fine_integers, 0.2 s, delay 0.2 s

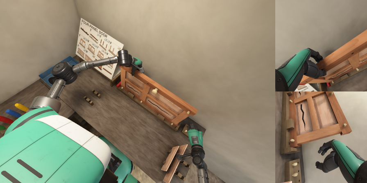R 537 -383 186, 66 -15 -74, 58 72 37, 30, tips 15 24 124, 24 69 125, 6 69 125, -10 40 66, -21 39 60. L 581 131 330, 1 0 -100, -100 1 -1, 26, tips 12 -24 127, 23 -65 124, 6 -65 123, -10 -40 61, -21 -40 55. Base. Camera 139 -117 964, 45 21 -87, 59 -80 12
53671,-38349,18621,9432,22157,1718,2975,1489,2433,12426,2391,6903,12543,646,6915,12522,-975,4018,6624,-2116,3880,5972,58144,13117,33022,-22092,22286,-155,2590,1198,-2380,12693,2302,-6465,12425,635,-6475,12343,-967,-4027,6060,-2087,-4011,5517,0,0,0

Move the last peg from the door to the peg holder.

51763,-34260,22840,6940,20097,1053,3031,1501,2442,12427,2361,6894,12539,649,6920,12519,-978,4024,6625,-2092,3871,5975,58149,13135,33008,-22071,22286,-175,1068,1193,-3261,12571,2270,-6025,12306,572,-6057,12211,-986,-4037,6089,-2040,-4019,5516,13,12,2
